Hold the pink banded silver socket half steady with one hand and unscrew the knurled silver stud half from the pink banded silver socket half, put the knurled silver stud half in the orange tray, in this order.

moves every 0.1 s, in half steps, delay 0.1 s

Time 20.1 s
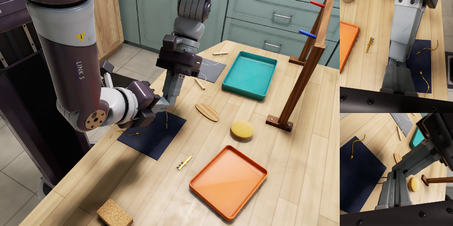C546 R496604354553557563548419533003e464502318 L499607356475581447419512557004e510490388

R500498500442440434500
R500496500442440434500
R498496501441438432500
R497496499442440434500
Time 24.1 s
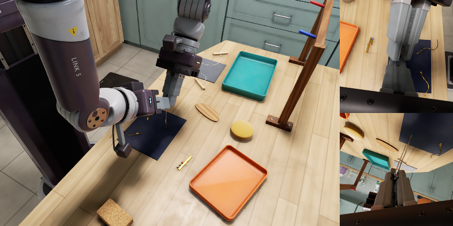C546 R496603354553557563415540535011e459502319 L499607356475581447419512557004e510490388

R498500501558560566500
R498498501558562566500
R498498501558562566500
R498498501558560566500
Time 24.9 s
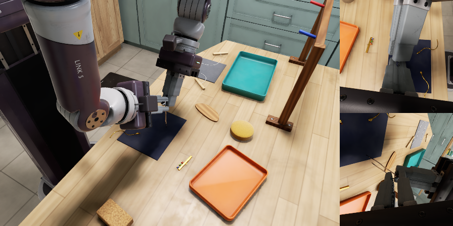C546 R496603354553557563510423563011e463501318 L499607356475581447419512557004e510490388

R498498501558562566500
R498498501558562566500
R498498501557560564500
R498500501557562564500
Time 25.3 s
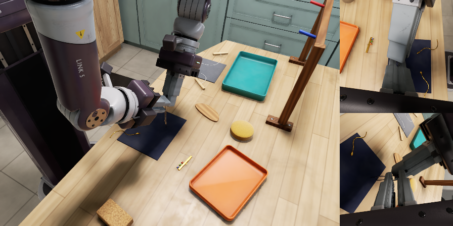C546 R496603354552558563569428508011e464501318 L499607356475581447419512557004e510490388

R497500499557562564500
R498498501558562566500
R498498501549552555500
R498498501526528529500
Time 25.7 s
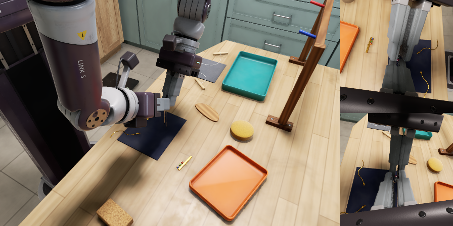C546 R496604354552558563584476452011e465501317 L499607356475581447419512557004e510490388

hold
hold
hold
R497498499501500497489
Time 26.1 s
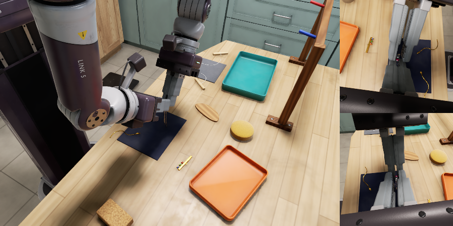C546 R496604354552558562583480448011e465501318 L499607356475581447419512557004e510490388

hold
R498500501500500500500
hold
R498498501492492493500
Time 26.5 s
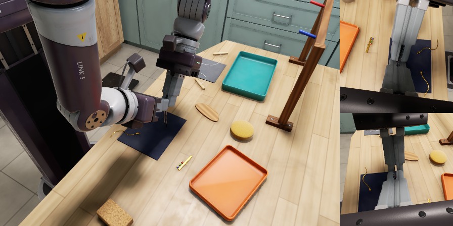C546 R496604354553557563583480448004e465501317 L499607356475581447419512557004e510491388

R497498499470468467500
R497498499451448442500
R497498499445440435500
R498498501442438434500
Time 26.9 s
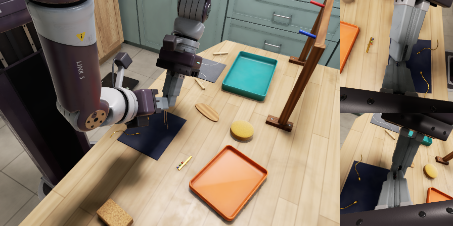C546 R496604354553557563581445482004e464501317 L499607356475581447419512557004e510490388

R500498500442438434500
R500498500442440434500
R497498499442440434500
R497498499442440434500
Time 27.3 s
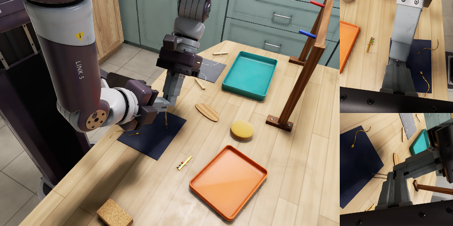C546 R496604354553557563530418550004e463502318 L499607356475581447419512557004e510490388

R500498500442438434500
R500496500442438434500e500498500
R500496500442440434500
R498496501442440434500
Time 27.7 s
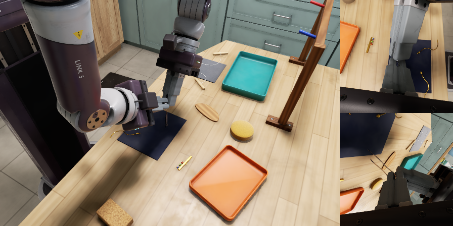C546 R496604354552557563462450578004e462501318 L499606356475581447419512557004e510490389

R498496501441438432500
R498496501444438433500
R497496499444438433500
R497496499444440433500
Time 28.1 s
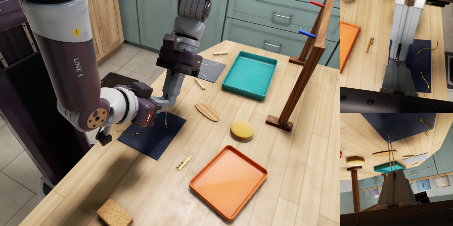C546 R496604354552558563418513556004e461501319 L499606356475581447419512557004e510490389

R498496501443438431500
R498496501444438433500
R498496501442440434500
R497496499444440433500
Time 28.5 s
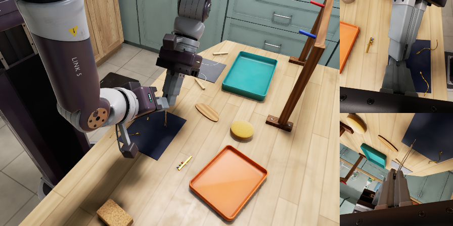C546 R496604354552558563423563506004e459502319 L499606356474581447419512557004e510490389

R497496499444438433500
R496496500444438433500
R496496500442438434500
R497496499442438434500
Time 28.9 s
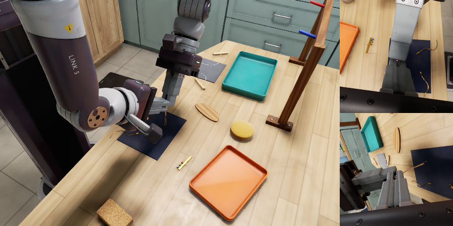C546 R496603354552558563483579441004e456502320 L499606356474581447419512557004e510490388

R497498499444438433500
R497498499450446441500e494504501
R496496500472472467500
R497496499492492491500
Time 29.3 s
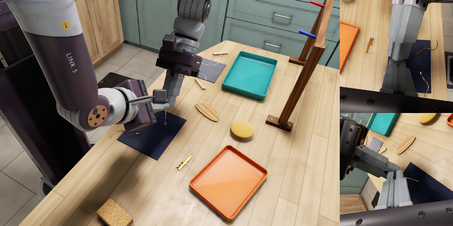C546 R496603354553558562536552422004e454502321 L499606356474581447419512557004e510490388

hold
hold
R497498499500500500510
R497498499500500500507
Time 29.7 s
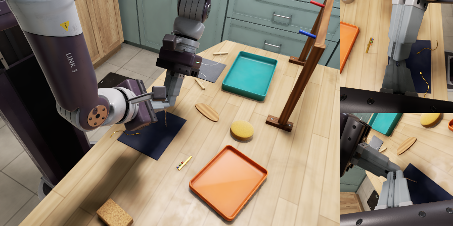C546 R496603354552558563537551422004e454502321 L499606356474581447419512557004e510490388

hold
R497498502517516518500
R497498502539542545500
R498498501553558562500
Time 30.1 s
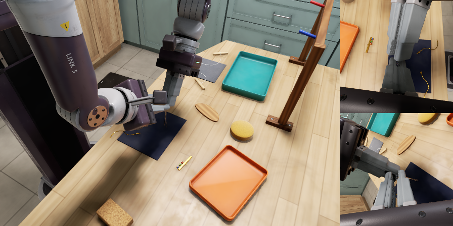C546 R495603354552558563516566427011e455502321 L499607356475581447419512557004e510490388

R498498501558562566500
R498500501558562566500
R498500501558562566500
R498498501558562566500
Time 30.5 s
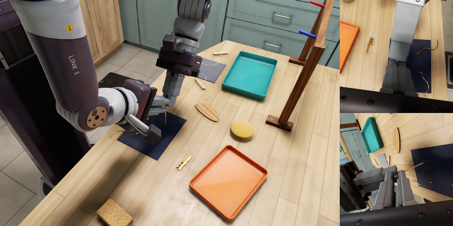C546 R496603354552557563457582462011e457502320 L499607356475581447419512557004e510490388

R498498501558562566500
R498500501558560566500
R498498501558562566500
R497498499558562566500
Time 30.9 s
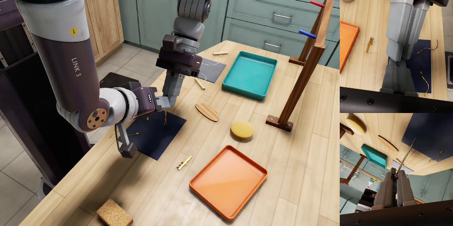C546 R496603354553557563416543532011e460501319 L499607356475581447419512557004e510490388

R498498501558560566500
R498500501558560566500
R498498501558562566500
R498498501558562566500
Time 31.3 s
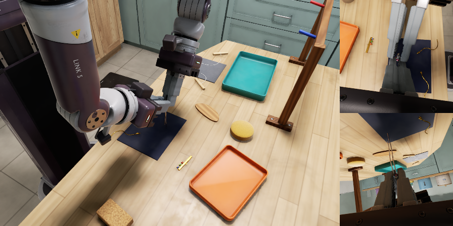C546 R496603354553557563431486571011e461501318 L499607356475581447419512557004e510490388

R498498501557560564500
R498500501558560566500
R498498501558562566500
R498498501558562566500
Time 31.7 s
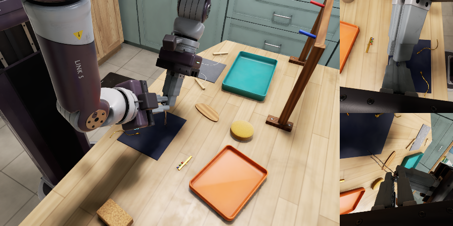C546 R496603354553557563497427569011e463501318 L499607356475581447419512557004e510490388

R498498501558562566500
R498498501558562566500
R498500501558562566500
R497500499558562566500
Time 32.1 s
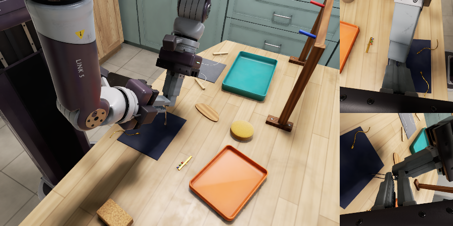C546 R496603354553558562555421527011e464501318 L499607356475581447419512557004e510490388

R497498499557562564500
R498498501558562566500
R498498501557560564500
R498498501543546547500
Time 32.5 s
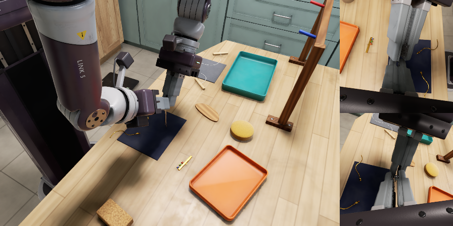C546 R496603354552558563585468458011e465501317 L499607356475581447419512557004e510490388

R498498501518520520500
R498498501505504504500
hold
R497500499500500500489
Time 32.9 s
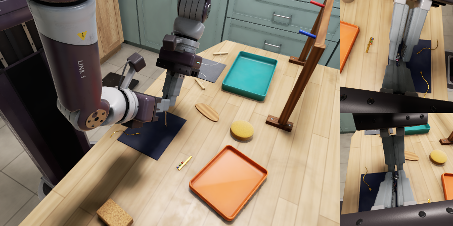C546 R496603354552558563583480448011e465501317 L499607356475581447419512557004e510490388

hold
hold
R498498501
R498498501499500498500
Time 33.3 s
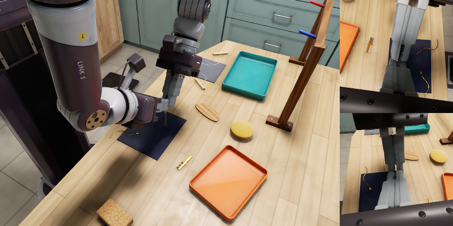C546 R496604354552558563583480448004e465501317 L499607356475581447419512557004e510490388

R498498501485484481500
R498498501461458455500
R498498501447442438500
R497498499442438434500
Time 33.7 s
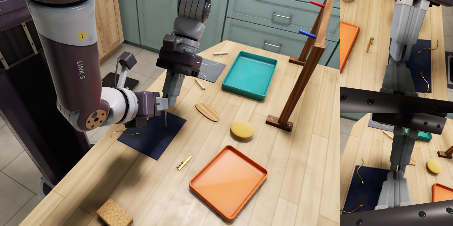C546 R496604354553557563582446480004e464501317 L499607356475581447419512557004e510490388

R497498499442438434500
R498498501442440434500
R498498501441438432500
R500496500442438434500
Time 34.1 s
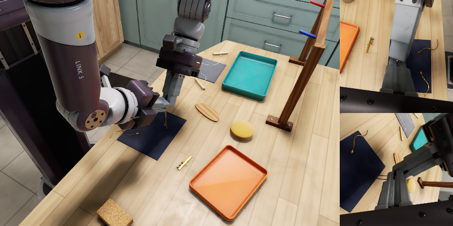C546 R496604354553557563539418542004e463501318 L499607356475581447419512557004e510490388

R497498499443440436500
R497496499442438434500
R498498501441438432500
R500496500443438431500
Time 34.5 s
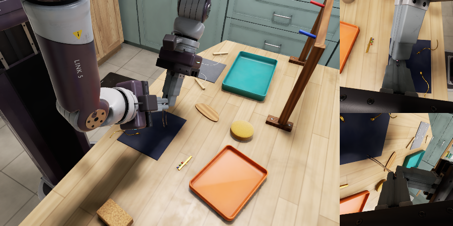C546 R496604354553557563471443577004e462501318 L499606356475581447419512557004e510490388

R498496501442438434500
R497496499442438434500
R498496501444440433500e499500498 Le497502499
R498496501444440433500
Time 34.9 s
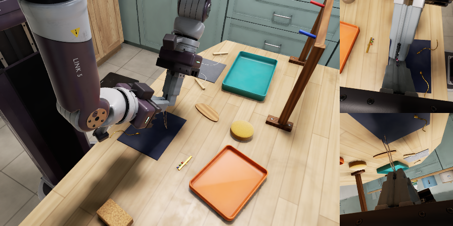C546 R496603354552557563425495566004e461501318 L499606356475581447419512557004e510490389

R497496499442440434500
R497496499442438434500
R498496501444438433500
R498496501444438433500
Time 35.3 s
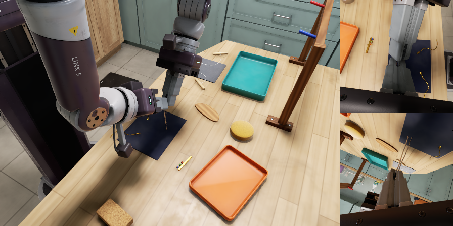C546 R496603354552558563422562508004e459501319 L499606356474581447419512557004e510490389

R497496499443438431500
R497496499444438433500
R497496499444440433500
R497496499442440434500
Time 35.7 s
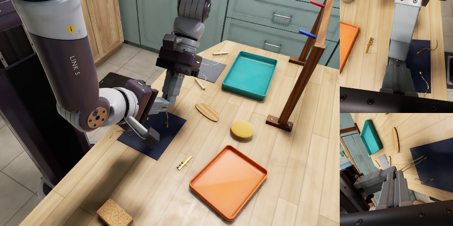C546 R496603354552557563473581448004e457502320 L499606356474581447419512557004e510490389

R497496499442438434500
R497496499444438433500
R497498499459456452500
R497498499481480479500
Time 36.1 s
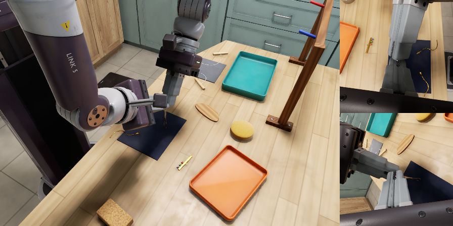C546 R496603354552558563534553422004e454502321 L499606356474581447419512557004e510490389

hold
R497496499
hold
R497496499502500499510
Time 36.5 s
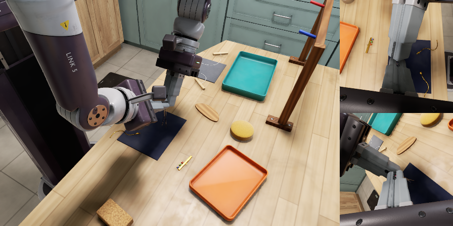C546 R496603354552558563537551422004e454502321 L499606356474581447419512557004e510490389

R497496499502500499507
hold
hold
R498500501503506505500
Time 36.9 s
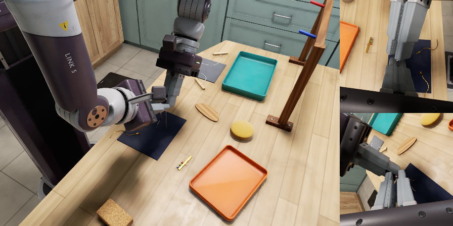C546 R496603354552557563537551423011e454502321 L499607356475581447419512557004e510491389

R498500501523526528500
R498498501546550552500
R497498502557560564500
R497500502558560566500
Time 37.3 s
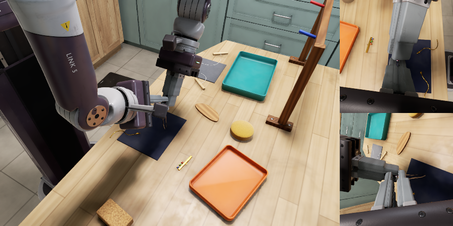C546 R496603354552557563492577437011e456501320 L499607356475581447419512557004e510490388

R498500501558562566500
R498498501557562564500
R498498501558562566500
R498498501558560566500
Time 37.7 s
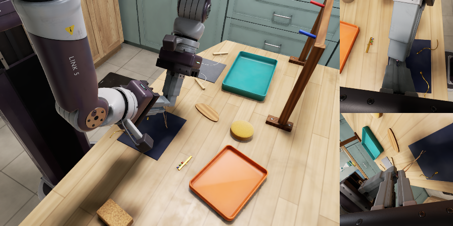C546 R496603354553557563432573491011e458501319 L499607356475581447419512557004e510490388

R498500501558560566500
R498498501558562566500
R498498501556562567500
R498498501558562566500
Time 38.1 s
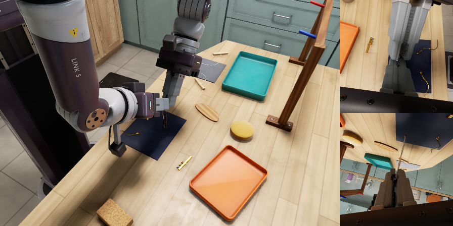C546 R496603354553557563416521551011e460501319 L499607356475581447419512557004e510490388

R498500501557560564500
R497500499558562566500
R497498499558562566500
R498498501558562566500
